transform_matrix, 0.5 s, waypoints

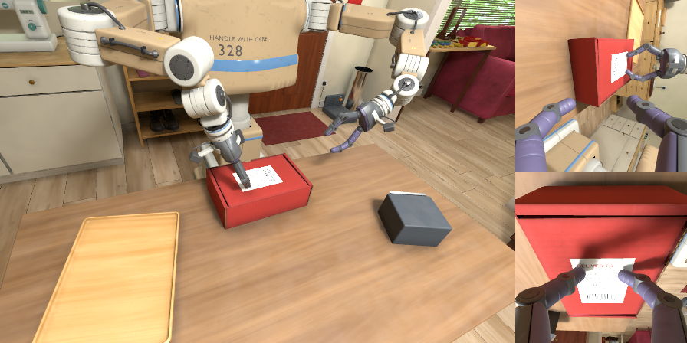R 442 -138 913, 2 38 -92, -100 3 -1, 38, tips 0 -27 146, 0 28 146. L 434 128 971, 1 -84 -54, 1 -54 84, 60, tips 0 39 146, 0 -38 146. Base. Camera 908 -340 1353, -68 36 -64, 39 92 9
right matrix: -0.024 -1.000 0.018 0.442 -0.924 0.029 0.381 -0.138 -0.381 -0.008 -0.925 0.913; gripper: 0.038; thumb: 0.000 -0.027 0.146; index: 0.000 0.028 0.146
left matrix: 1.000 0.010 0.009 0.434 0.013 -0.543 -0.840 0.128 -0.003 0.840 -0.543 0.971; gripper: 0.060; thumb: 0.000 0.039 0.146; index: 0.000 -0.038 0.146
base: 0.000 0.000 0.000

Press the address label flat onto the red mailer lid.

right matrix: -0.034 -0.999 0.007 0.442 -0.926 0.035 0.375 -0.165 -0.375 0.006 -0.927 0.954; gripper: 0.041; thumb: 0.000 -0.029 0.146; index: 0.000 0.027 0.146
left matrix: 1.000 0.010 0.009 0.435 0.013 -0.544 -0.839 0.127 -0.004 0.839 -0.544 0.970; index: 0.000 -0.038 0.147
